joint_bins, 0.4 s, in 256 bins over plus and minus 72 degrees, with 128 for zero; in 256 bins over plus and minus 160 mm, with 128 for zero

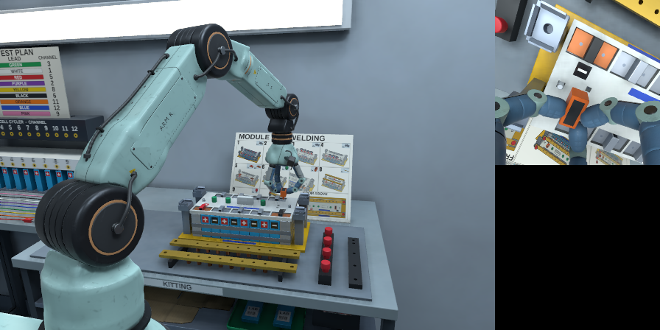R joints 21 36 77 2 62 -106, 526 -206 146, -6 0 -100, 9 100 -1, 15, tips 0 -20 132, 7 8 129, -13 8 131. Torso joints 272. Base. Camera -453 -362 526, 93 24 -28, 25 -97 -3

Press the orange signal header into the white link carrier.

125 130 131 128 124 131 1 128 127 129 126 127 126 126 130 131 128 128 128 128
